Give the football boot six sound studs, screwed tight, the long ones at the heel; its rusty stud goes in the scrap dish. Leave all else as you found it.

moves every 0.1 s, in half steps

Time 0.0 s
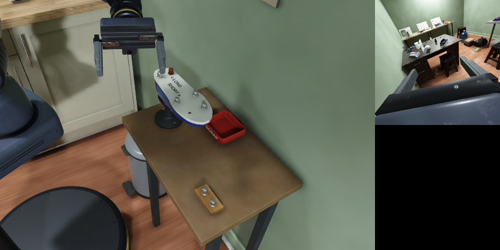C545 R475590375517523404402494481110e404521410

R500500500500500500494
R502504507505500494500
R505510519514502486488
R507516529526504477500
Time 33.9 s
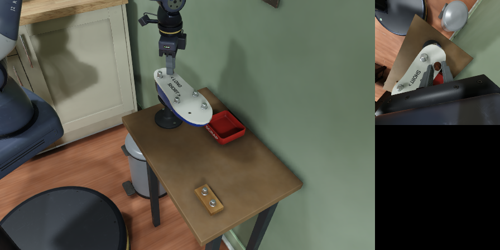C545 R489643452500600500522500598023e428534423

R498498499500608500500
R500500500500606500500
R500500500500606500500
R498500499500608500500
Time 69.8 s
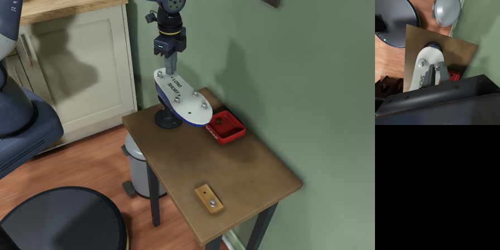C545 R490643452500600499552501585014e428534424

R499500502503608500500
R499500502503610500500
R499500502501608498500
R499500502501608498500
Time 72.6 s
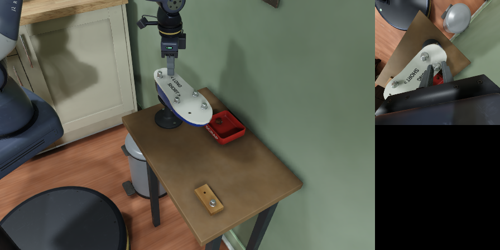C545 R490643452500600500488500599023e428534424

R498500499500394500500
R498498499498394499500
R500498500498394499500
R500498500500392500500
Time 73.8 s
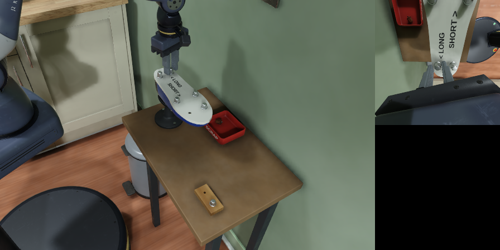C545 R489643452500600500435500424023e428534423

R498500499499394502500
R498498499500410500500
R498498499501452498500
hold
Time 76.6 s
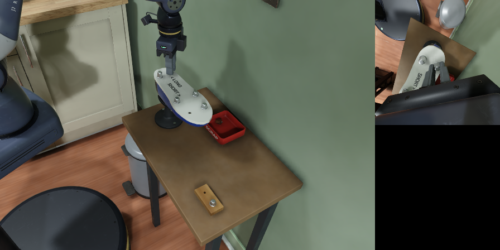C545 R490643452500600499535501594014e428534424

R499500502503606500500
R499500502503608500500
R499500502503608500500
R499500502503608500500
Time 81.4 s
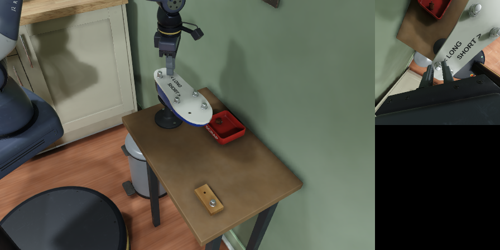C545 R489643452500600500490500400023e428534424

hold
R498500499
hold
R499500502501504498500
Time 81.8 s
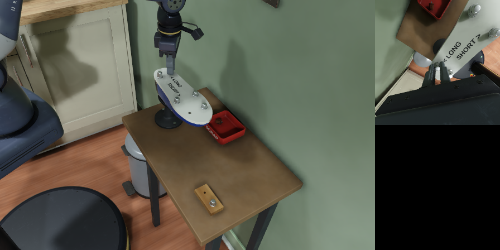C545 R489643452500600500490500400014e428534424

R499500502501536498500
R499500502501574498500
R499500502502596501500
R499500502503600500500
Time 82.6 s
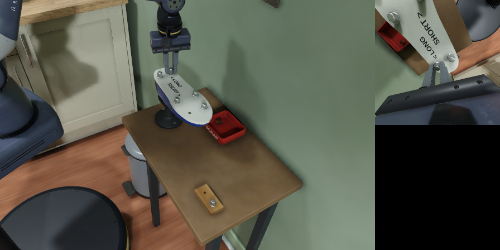C545 R489643452500600500403500474014e428534423

R499500502502602501500
R499500502503602500500
R499500502501604498500
R499500502501602498500
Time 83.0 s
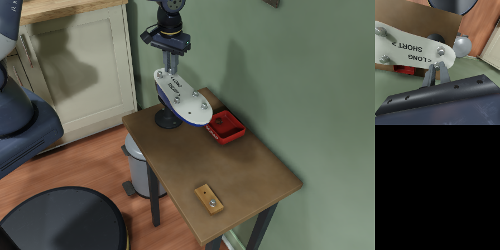C545 R489643452500600499417501556014e428534424

R499500502503602500500
R499498502503600500500
R499498502503602500500
R499498502503602500500
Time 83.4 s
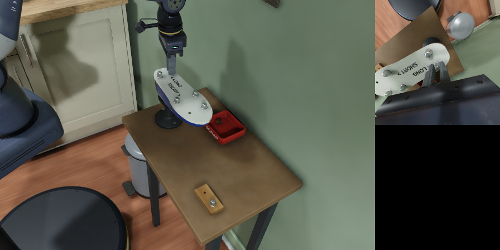C545 R490643452500600499469501595014e428534424

R499498502503602500500
R499498502503604500500
R499498502503602500500
R499498502501600498500
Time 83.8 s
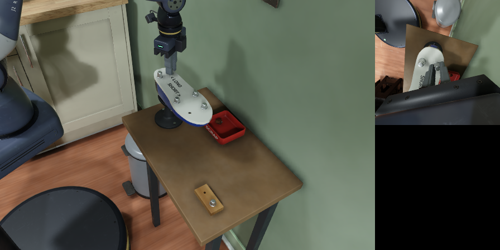C545 R490643452500600499552501585014e428534424

R499498502501602498500
R499498502503598500500
R499498502503578500500
R499498502501554498500
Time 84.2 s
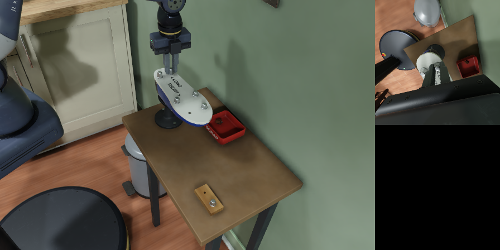C545 R489643452500600499592500538014e428534424

R499498502501540498500
R499498502503536500500
R499498502503536500500
R499498502501534498500
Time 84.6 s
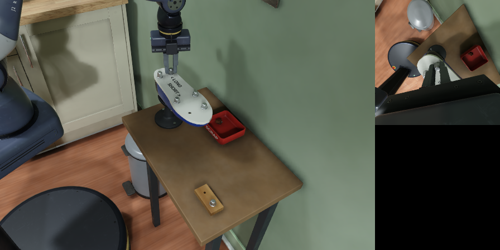C545 R489643452500600500599500513014e428534423

R499498502501526498500
R498498499500498500500
hold
hold
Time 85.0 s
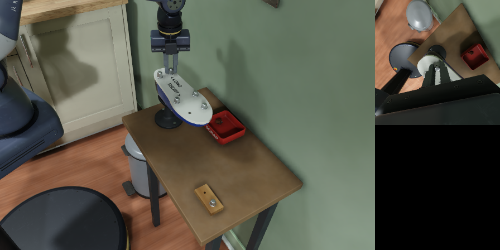C545 R489643452500600500599500512014e428534423

hold
hold
R498500499500500500512
hold
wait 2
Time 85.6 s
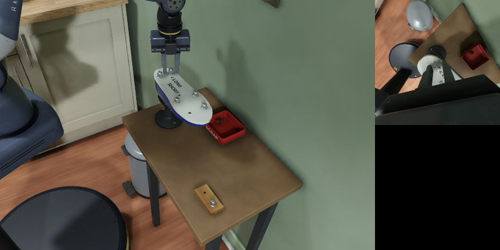C545 R489643452500600500599500512026e428534423

hold
hold
R500476500
R502456494501498498500
R512454463501484493500
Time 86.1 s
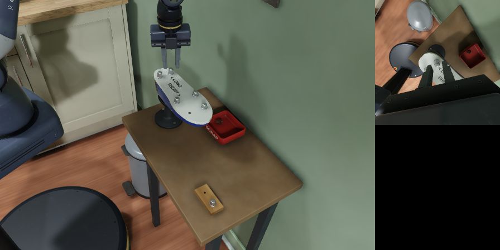C545 R490638451501600500599499514026e426533422

R525464428501470486500
R536474408503458474500
R540484406501452464500
R541490409494450459500
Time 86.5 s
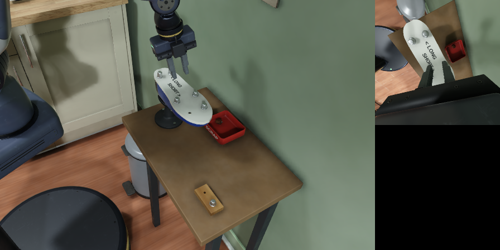C545 R499633432522598505587478544026e420528413

R541490409487446456500
R538490409477446458500
R537492407468444461500
R538494402460440470500
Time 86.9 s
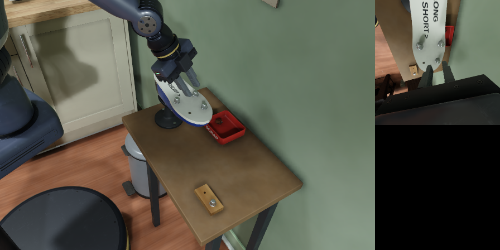C545 R507631412548588504552468579026e416525405

R537496401454440483500
R537500398449440492500
R533502403449440499500
R533510400448438504500
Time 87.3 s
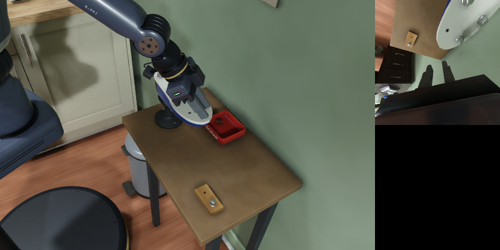C545 R516632390552585496508500600026e420527399

R530520400450438508500
R526536408456440519500
R521548417465442531500
R516562430474444538500
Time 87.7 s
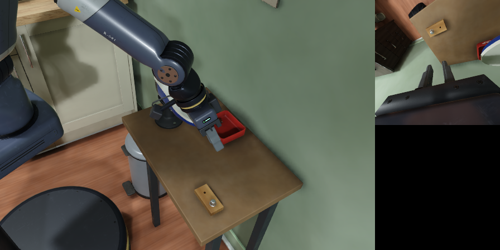C545 R522640371540591492460525588026e431534391

R510574444481444542500
R504582460490448544500
R500588469496450543500
R496590479501454537500
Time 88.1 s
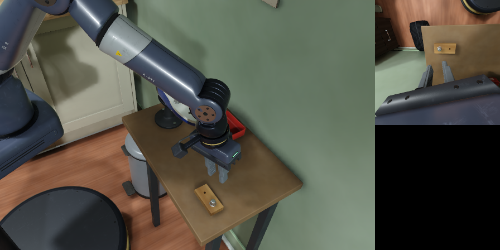C545 R523659362512599497424511564026e447550383

R496584489503462528500
R497574495503470518500
R497562500502478510500
R497544500500488503500
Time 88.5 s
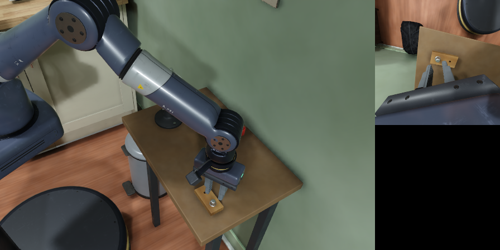C545 R522674361499600500411499547026e456565379

R499528502
R499512502
hold
hold
hold
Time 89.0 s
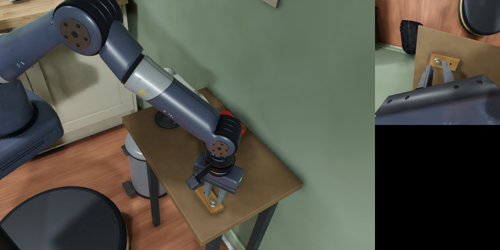C545 R522677361500600500411500546026e458567379

hold
hold
R499498502
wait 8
R497512500
R497524500
R497528500
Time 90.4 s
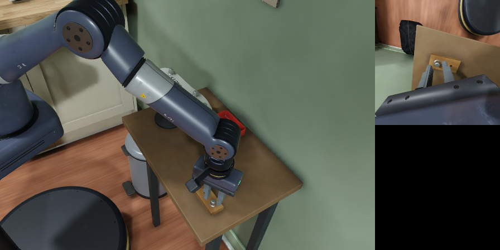C545 R522681361500600500411500546026e458569379

R499520502
R499514502
R499508502
R497504500
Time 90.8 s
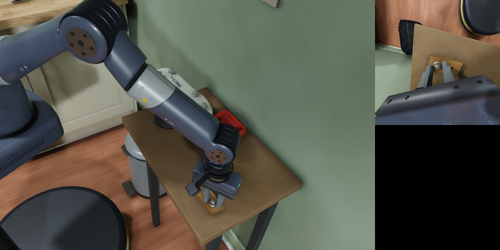C545 R522684362500600500411500546026e459571379

hold
hold
R500498500500500500474
hold
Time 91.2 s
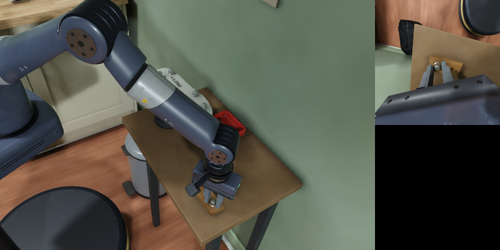C545 R522684361500600500411500546023e460571378

hold
hold
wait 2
R499478502
R499456502500498497500
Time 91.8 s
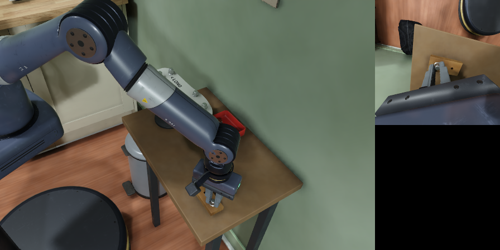C545 R522682361500600500411500546014e459570379

R498436506497492487500
R498426512492486475500
R500424518488484464500
R501432524484482459500
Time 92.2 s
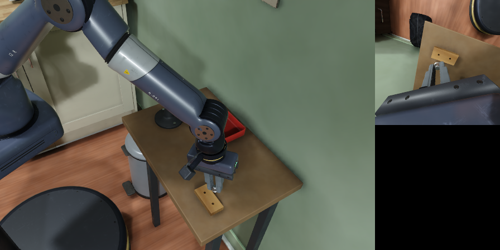C545 R523668364518598496409518538014e450554382

R497440529483482458500
R494436536483480458500
R488430550484474466500
R483424561485468477500
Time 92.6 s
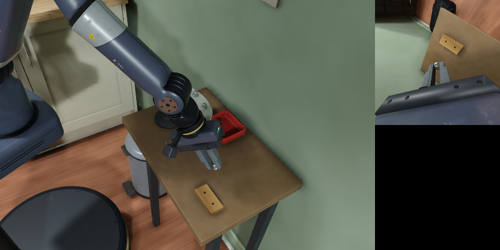C545 R521654372547588490414548519014e438540389

R476424573486464491500
R470426578488464505500
R469442573493468525500
R468454564498472540500
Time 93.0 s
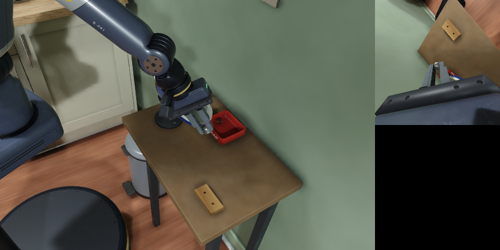C545 R515638388546588495412546492014e426530397

R469462557500476547500
R469468554502480548500
R470474553502484545500
R472480550501486540500
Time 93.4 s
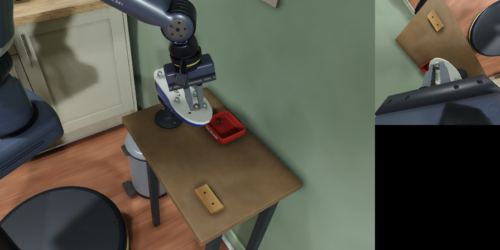C545 R508631399516599499404515478014e426530401

R475500544502488530500
R481520533500490518500
R490528518501494508500
R496524507
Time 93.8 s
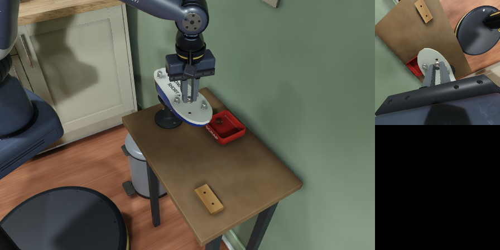C545 R504634407500600500405500470014e431533403

R498514499
hold
hold
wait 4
R502502501
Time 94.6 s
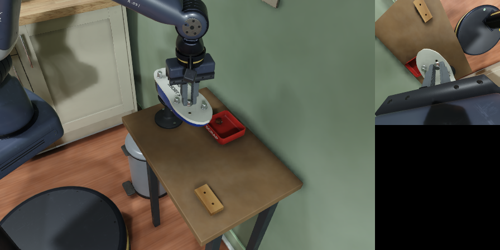C545 R504636407500600500405500470014e431534403

R503508503
R503514503499500502500
R502516501
R499518502
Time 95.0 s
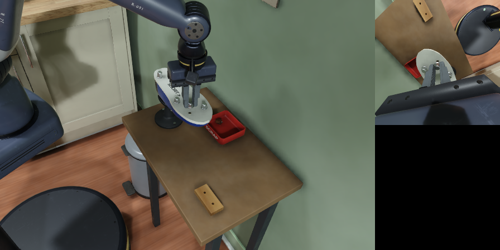C545 R505638407499600500405499470014e434535404

R497518500
R498516499
R498512499
R498508499
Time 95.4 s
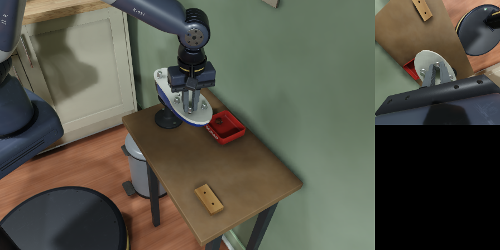C545 R505642407499600500405499470014e435536404

R497506500
R497504500
hold
hold
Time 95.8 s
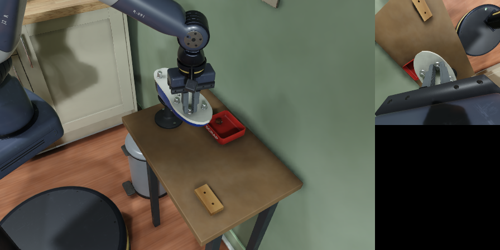C545 R505643407500600500405500470014e435536404

R499502502500516500500
R499502502500536500500
R499502502501564498500
R499502502501590498500
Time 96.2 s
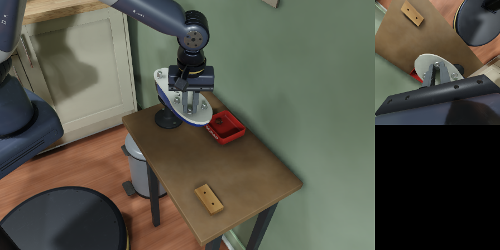C545 R505643407500600499400500506014e435536404

R499502502501604498500
R497502500501604498500
R497502500503604500500
R497502500502604501500
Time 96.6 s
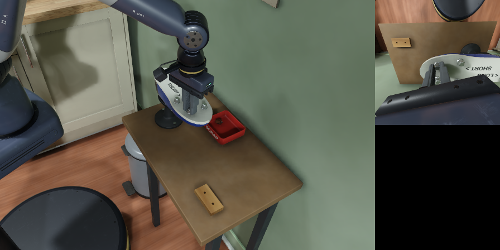C545 R505643407500600500433500574014e435536404

R497502500502606501500
R497502500500604500500
R497502500500606500500
R499502502501604498500
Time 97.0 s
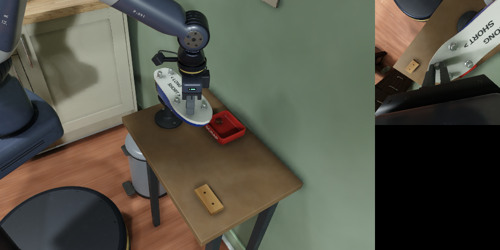C545 R505643407500600499505501600014e435536404

R499502502501606498500
R499502502501606498500
R499502502503606500500
R499502502503604500500
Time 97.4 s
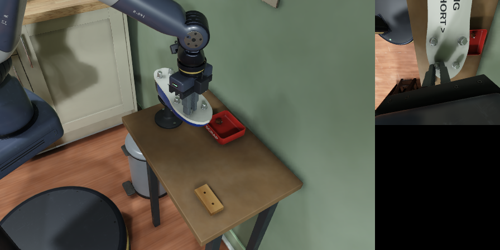C545 R505643407500600500574501568014e436536404

R499502502501606498500
R499502502501606498500
R499500502501606498500
R499500502501606498500
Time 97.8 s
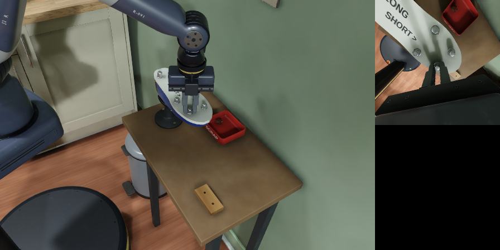C545 R505643407500600499600500495014e435536404

R499498502501604498500
R499498502501606498500
R499496502501602498500
R499496502501596498500
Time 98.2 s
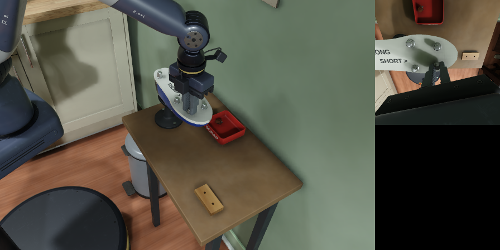C545 R505643407500600499568500427014e435536404

R499496502501564498500
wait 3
R497498500500500500500
hold
hold
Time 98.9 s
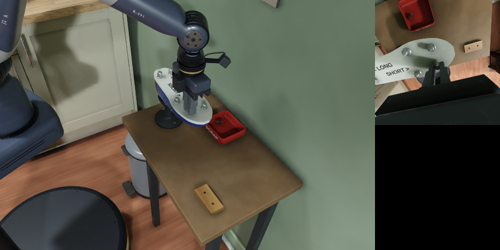C545 R505643407500600499553500415014e435536404

hold
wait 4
R497498500500500500510
R497498500500500500509
hold
